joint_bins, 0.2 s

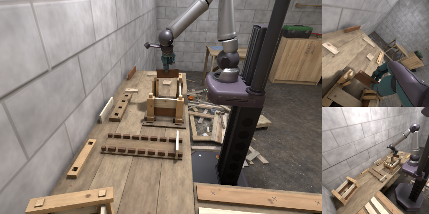R joints 24 15 36 120 -48 71 126, 386 -64 207, -9 -1 -100, 2 -100 1, 5, tips 15 37 124, 24 58 125, 7 57 125, -10 43 56, -22 42 51. Torso joints 719. Base. Camera 326 1038 606, 7 -86 -51, -100 -9 3

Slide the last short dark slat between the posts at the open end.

128 126 127 137 123 116 139 0 128 128 128 128 128 128 128 128 128 128 128 128 128 128 128 128 128 128 128
